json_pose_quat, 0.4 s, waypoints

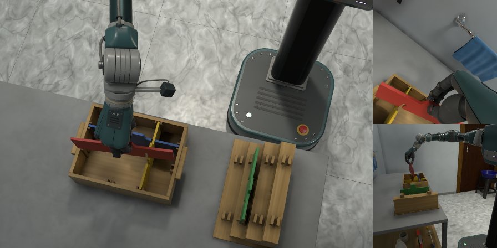R 575 -386 226, 0 0 -100, 100 5 0, 1, tips 15 38 125, 24 54 126, 7 56 125, -10 43 56, -22 42 51. Base. Camera 853 -152 1319, -31 -10 -94, -29 96 0
{"arm": {"position": [0.575, -0.386, 0.226], "rotation": [0.003, -0.689, -0.724, 0.000], "gripper": 0.001, "thumb": [0.015, 0.038, 0.125], "index": [0.024, 0.054, 0.126], "middle": [0.007, 0.056, 0.125], "ring": [-0.010, 0.043, 0.056], "little": [-0.022, 0.042, 0.051]}, "base": [0.000, 0.000, 0.000]}

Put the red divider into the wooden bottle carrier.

{"arm": {"position": [0.574, -0.385, 0.216], "rotation": [-0.011, -0.724, -0.689, 0.003], "gripper": 0.000, "thumb": [0.019, 0.053, 0.120], "index": [0.022, 0.045, 0.122], "middle": [0.006, 0.050, 0.122], "little": [-0.021, 0.041, 0.052]}}
